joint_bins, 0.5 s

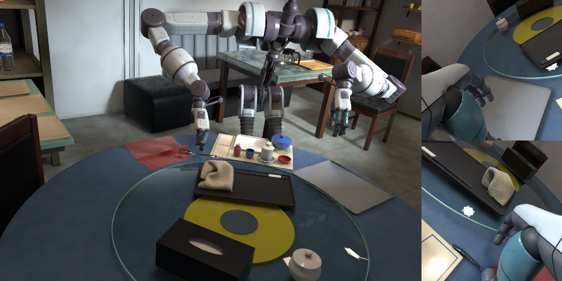R joints 63 90 -77 124 25 -41 75, 512 -468 52, 0 0 -100, 99 -13 0, 32, tips 24 23 136, 23 96 143, 8 54 93. L joints 70 45 -55 128 37 -87 54, 622 99 206, 1 -1 -100, -98 20 -1, 77, tips 21 -9 153, 30 -106 155, 6 -106 155. Torso joints 484. Base. Camera 1977 -734 794, -88 19 -43, 16 98 9

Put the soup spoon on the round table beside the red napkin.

127 127 127 129 121 121 140 27 128 136 128 130 117 126 128 128 128 128 128 128 128 128 128 128 166 128 128 128 128 128 128 128 128 128 128 128 128 128
